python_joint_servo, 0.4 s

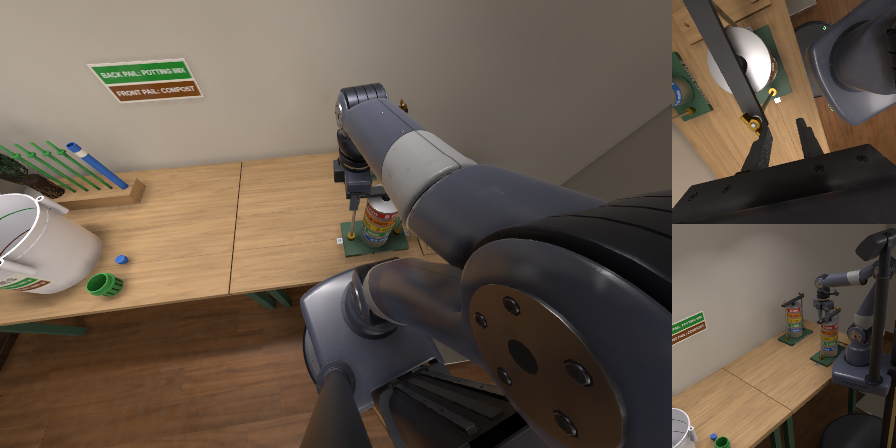R joints 8 -11 115 0 75 101, 278 -31 1117, 0 0 -100, -94 33 0, 37. Torso joints 547. Base. Head -23 61. Camera 0 128 1555, 45 -19 -87, -38 -92 0
arm.servo_j([0.141, -0.186, 2.013, -0.003, 1.313, 1.763])
arm.gripper.move(0.037)
torso.move(0.547)
base.move(0.000, 0.000, 0.000)
head.move(-0.394, 1.059)

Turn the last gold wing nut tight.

arm.servo_j([0.220, -0.094, 1.945, 0.002, 1.290, 1.400])
